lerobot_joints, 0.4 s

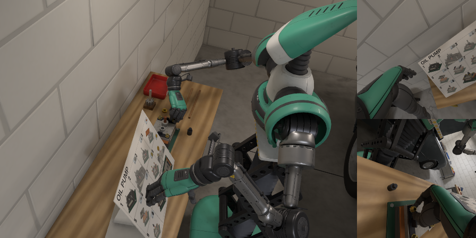R joints 35 45 -44 98 94 -81 -103, 405 -132 87, 24 21 -95, -65 76 0, 0, tips 10 37 123, 16 57 123, 7 44 64, -10 42 57, -22 41 52. L joints 2 57 41 118 66 -101 4, 374 465 342, 0 0 -100, -100 0 0, 96, tips 15 12 123, 21 -106 124, 4 -106 125, -13 -107 122, -28 -104 102. Torso joints 369. Base. Camera 390 1023 1132, 0 -74 -67, -99 -9 11
{"right_j1.pos": 35.2, "right_j2.pos": 45.5, "right_j3.pos": -44.3, "right_j4.pos": 98.1, "right_j5.pos": 93.6, "right_j6.pos": -81.5, "right_j7.pos": -102.6, "right_grip.pos": 0, "right_thumb_x.pos": 10.4, "right_thumb_y.pos": 36.8, "right_thumb_z.pos": 122.8, "right_index_x.pos": 16.3, "right_index_y.pos": 56.5, "right_index_z.pos": 123.2, "right_middle_x.pos": 6.7, "right_middle_y.pos": 44.3, "right_middle_z.pos": 64.3, "right_ring_x.pos": -10.1, "right_ring_y.pos": 42.4, "right_ring_z.pos": 57.1, "right_little_x.pos": -21.7, "right_little_y.pos": 40.9, "right_little_z.pos": 51.8, "left_j1.pos": 1.7, "left_j2.pos": 56.7, "left_j3.pos": 41.1, "left_j4.pos": 117.7, "left_j5.pos": 66.2, "left_j6.pos": -101.2, "left_j7.pos": 4.0, "left_grip.pos": 100, "left_thumb_x.pos": 15.0, "left_thumb_y.pos": 12.0, "left_thumb_z.pos": 123.1, "left_index_x.pos": 21.1, "left_index_y.pos": -105.6, "left_index_z.pos": 124.2, "left_middle_x.pos": 4.0, "left_middle_y.pos": -106.2, "left_middle_z.pos": 125.3, "left_ring_x.pos": -12.6, "left_ring_y.pos": -106.9, "left_ring_z.pos": 121.5, "left_little_x.pos": -28.1, "left_little_y.pos": -104.4, "left_little_z.pos": 102.2, "t1.pos": 369.2, "forward.pos": 0.0, "left.pos": 0.0, "turn_left.pos": 0.0}

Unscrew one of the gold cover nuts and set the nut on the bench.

{"right_j1.pos": 38.1, "right_j2.pos": 43.1, "right_j3.pos": -45.9, "right_j4.pos": 94.3, "right_j5.pos": 94.5, "right_j6.pos": -87.4, "right_j7.pos": -109.5, "right_grip.pos": 1, "right_thumb_x.pos": 11.2, "right_thumb_y.pos": 35.5, "right_thumb_z.pos": 123.1, "right_index_x.pos": 16.2, "right_index_y.pos": 58.8, "right_index_z.pos": 123.5, "right_middle_x.pos": 6.7, "right_middle_y.pos": 44.0, "right_middle_z.pos": 65.7, "right_ring_x.pos": -10.1, "right_ring_y.pos": 42.2, "right_ring_z.pos": 58.4, "right_little_x.pos": -21.5, "right_little_y.pos": 40.6, "right_little_z.pos": 53.2, "left_j1.pos": 1.8, "left_j2.pos": 56.7, "left_j3.pos": 41.0, "left_j4.pos": 117.6, "left_j5.pos": 66.3, "left_j6.pos": -101.2, "left_j7.pos": 4.0, "left_grip.pos": 100, "left_thumb_x.pos": 15.0, "left_thumb_y.pos": 12.0, "left_thumb_z.pos": 123.1, "left_index_x.pos": 21.1, "left_index_y.pos": -105.6, "left_index_z.pos": 124.2, "left_middle_x.pos": 4.0, "left_middle_y.pos": -106.2, "left_middle_z.pos": 125.3, "left_ring_x.pos": -12.6, "left_ring_y.pos": -106.9, "left_ring_z.pos": 121.5, "left_little_x.pos": -28.2, "left_little_y.pos": -104.4, "left_little_z.pos": 102.2, "t1.pos": 369.2, "forward.pos": 0.0, "left.pos": -0.1, "turn_left.pos": 0.0}
